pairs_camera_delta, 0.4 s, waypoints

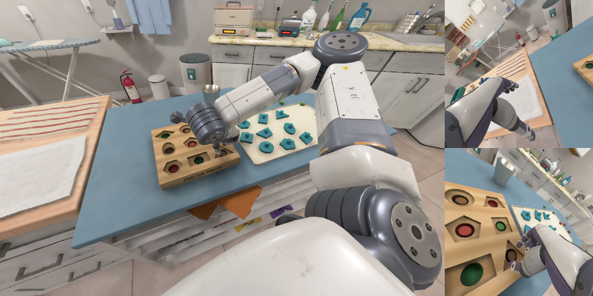R -2 -2 533, 2 65 76, 41 -69 59, 19, tips 15 23 124, 16 70 126, 6 43 71, -10 41 62, -22 40 56. L -438 -53 241, 0 68 73, 54 62 -58, 96, tips 15 12 123, 21 -106 124, 4 -106 125, -13 -107 122, -28 -104 102. Base. Camera 1392, 0 -68 -73

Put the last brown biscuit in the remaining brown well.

R: position x=+10 y=-15 z=-11 grip=+2 thumb thumb_x=+0 thumb_y=-2 thumb_z=+0 index index_x=-1 index_y=+2 index_z=+0 middle middle_x=+0 middle_y=+0 middle_z=+4 ring ring_x=+0 ring_y=+0 ring_z=+3 little little_x=+0 little_y=+0 little_z=+3 | L: position x=+0 y=+0 z=+0 | base forward=+0 left=+0 turn_left=+0.0
